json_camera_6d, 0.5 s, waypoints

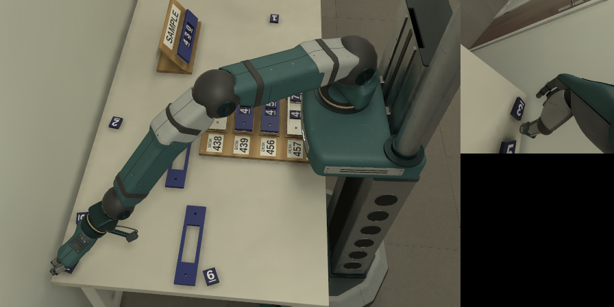R -412 263 1241, -51 33 79, -53 60 -59, 44, tips 15 6 124, 15 87 125, 7 43 74. Base. Camera 1989, 0 -58 -81
{"arm": {"position": [-0.412, 0.263, 1.241], "rotation": [0.676, 0.725, 0.130, -0.532, 0.603, -0.595], "gripper": 0.044, "thumb": [0.015, 0.006, 0.124], "index": [0.015, 0.087, 0.125], "middle": [0.007, 0.043, 0.074]}, "base": [0.000, 0.000, 0.000]}

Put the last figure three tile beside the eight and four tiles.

{"arm": {"position": [-0.411, 0.270, 1.250], "rotation": [0.687, 0.614, 0.387, -0.373, 0.756, -0.538], "gripper": 0.044, "thumb": [0.015, 0.006, 0.124], "index": [0.016, 0.087, 0.125], "middle": [0.007, 0.043, 0.074]}, "base": [0.000, 0.000, 0.000]}
